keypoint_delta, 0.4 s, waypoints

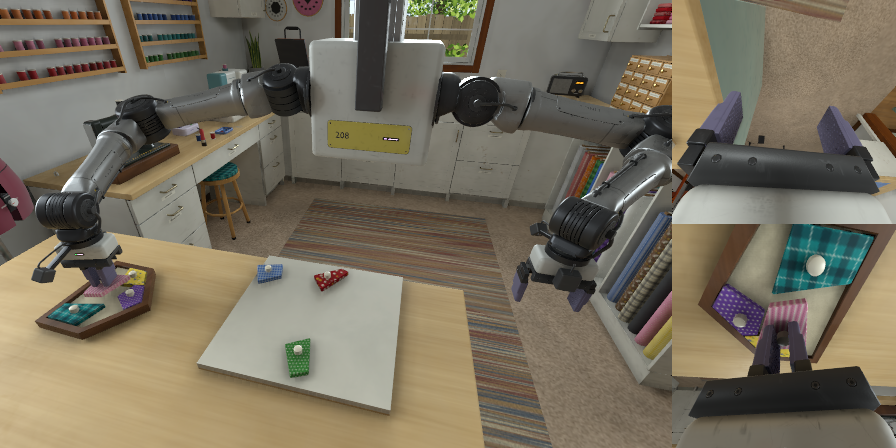R -519 490 542, 0 100 0, -100 0 -6, 14. L 424 460 462, 0 100 0, 97 0 -25, 94. Base. Camera 1398, 0 54 84, 100 -1 0

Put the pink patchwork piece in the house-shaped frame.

R500518500496500498506500499 L500500500 B500500500
